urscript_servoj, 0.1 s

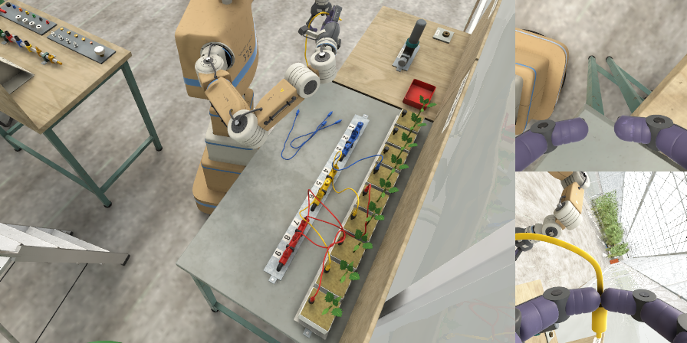R joints 96 58 -59 101 -24 48 124, 379 -132 1434, 1 100 0, 34 0 94, 0, tips 0 -9 130, 0 7 132. L joints 125 48 -123 119 -73 13 -3, 360 330 1035, 7 0 -100, 94 34 6, 18, tips 0 18 130, 0 -17 131. Torso joints 560. Base. Camera 339 -1115 2083, -10 51 -85, 98 19 0
servoj([1.6784, 1.0127, -1.0254, 1.7698, -0.4220, 0.8308, 2.1636]) # right
rq_move(255) # right
set_thumb([0.000, -0.009, 0.130]) # right
set_index([0.000, 0.007, 0.132]) # right
servoj([2.1870, 0.8405, -2.1430, 2.0703, -1.2670, 0.2332, -0.0578]) # left
rq_move(219) # left
set_thumb([0.000, 0.018, 0.130]) # left
set_index([0.000, -0.017, 0.131]) # left
set_torso([0.560])
set_base([0.000, 0.000, 0.0000])

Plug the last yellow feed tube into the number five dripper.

servoj([1.5395, 1.0524, -1.0557, 1.8439, -0.3797, 0.7923, 2.0742]) # right
set_thumb([0.000, 0.005, 0.120]) # right
set_index([0.000, -0.015, 0.115]) # right
set_base([0.000, 0.000, -0.0002])
